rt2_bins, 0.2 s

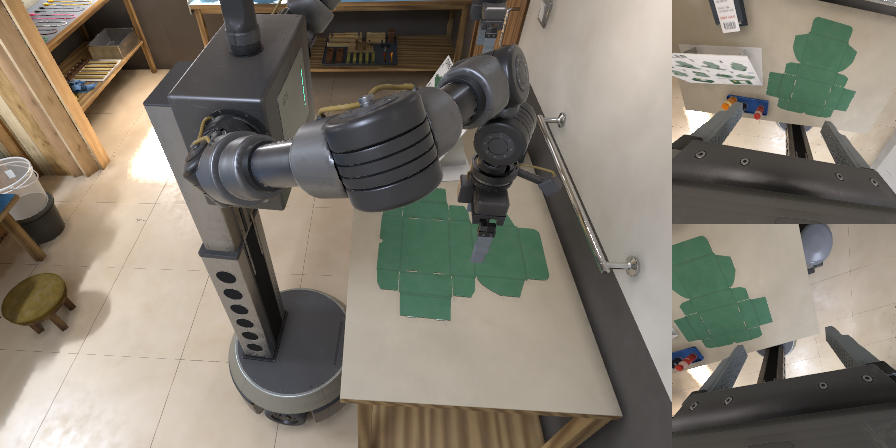R 509 -247 1249, 0 0 -100, 0 -100 0, 110. L 546 289 1321, 0 0 -100, 0 -100 0, 110. Base. Camera 368 -776 1821, -14 66 -74, 99 15 -5

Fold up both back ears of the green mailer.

0 128 130 125 128 128 128 83 127 125 87 125 128 128 83 128 128 128
